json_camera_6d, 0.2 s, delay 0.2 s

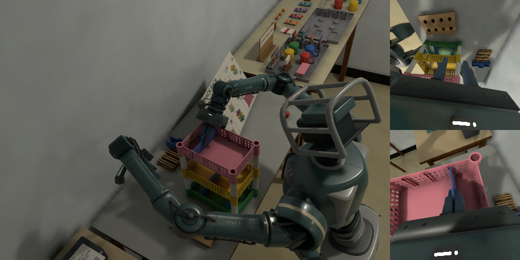R 31 44 1353, -35 93 13, -79 -37 49, 3. L -146 152 1257, 38 47 80, -64 -49 59, 34. Base. Camera 1291, -10 -71 -70
{"right": {"position": [0.031, 0.044, 1.353], "rotation": [-0.505, -0.070, -0.860, -0.789, -0.367, 0.493], "gripper": 0.003}, "left": {"position": [-0.146, 0.152, 1.257], "rotation": [-0.672, 0.732, -0.112, -0.635, -0.493, 0.595], "gripper": 0.034}, "base": [0.000, 0.000, 0.000]}

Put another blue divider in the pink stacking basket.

{"right": {"position": [0.032, 0.045, 1.355], "rotation": [-0.503, -0.070, -0.861, -0.789, -0.369, 0.491], "gripper": 0.020}, "left": {"position": [-0.146, 0.152, 1.258], "rotation": [-0.672, 0.732, -0.112, -0.635, -0.493, 0.595], "gripper": 0.034}, "base": [0.000, 0.000, 0.000]}
